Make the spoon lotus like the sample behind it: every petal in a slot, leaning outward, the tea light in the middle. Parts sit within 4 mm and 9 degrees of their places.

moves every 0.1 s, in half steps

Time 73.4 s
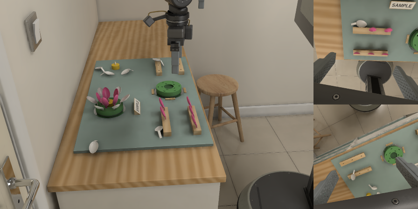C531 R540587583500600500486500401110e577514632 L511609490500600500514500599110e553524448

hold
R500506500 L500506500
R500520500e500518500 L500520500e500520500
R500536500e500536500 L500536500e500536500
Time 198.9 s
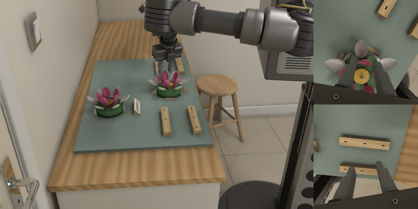C531 R501633612500600500462500593038e546543648 L503648562491596525594500535032e500567487

L520412450482500495500e515400492
L528404429475500490540e526372487
L530402420471500488500e536364486
L530412425472500490526e536390486
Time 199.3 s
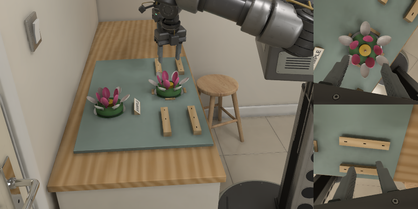C531 R501633612500600500462500593038e546543648 L507630550496599511594500535068e504544484

L523434442479500492500e533416489
L515458463486500494500e527442494
L505480482
L502492493
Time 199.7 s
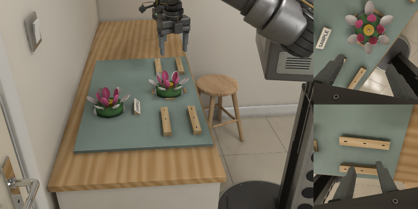C531 R501633612500600500462500593038e546543648 L511620542500600501594500535080e510532482

hold
L500500500
hold
hold
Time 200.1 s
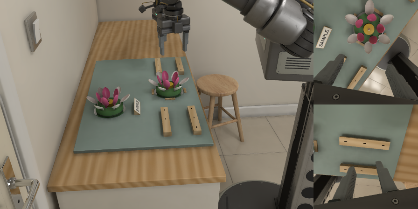C531 R501633612500600500462500593038e546543648 L511620542500600501594500535080e510532482

hold
hold
hold
hold
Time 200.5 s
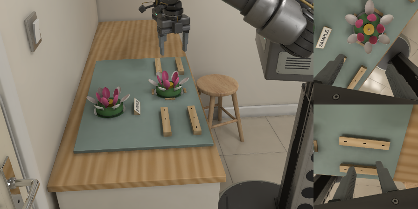C531 R501633612500600500462500593038e546543648 L511620542500600500594500535080e510532482

done
